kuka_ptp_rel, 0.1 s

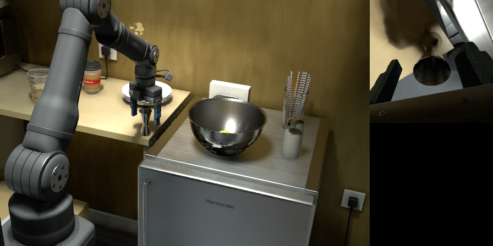R joints 3 38 83 0 59 17, 584 -31 915, 0 0 -100, -35 -94 0, 96. Camera -786 -619 1652, 85 27 -45, 33 -94 4

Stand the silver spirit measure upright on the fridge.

GRIP(55.6)
